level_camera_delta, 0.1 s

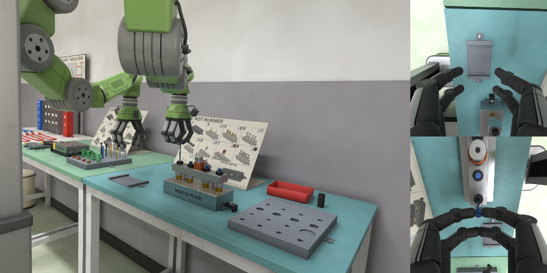R -93 150 964, 0 100 0, -62 0 -78, 6, tips 18 -11 130, 18 11 130, -18 6 130, -18 -6 130. L -292 171 1043, 0 100 0, 63 0 78, 54, tips 18 35 147, 18 -35 147, -18 -35 147, -18 35 146. Base. Camera 299, 1 12 99, 100 -6 0

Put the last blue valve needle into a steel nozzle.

R500529500500500500494t500507495i500489495m500490493r500512493 L500500500500500500501t500500500i500500500m500500500r500500500
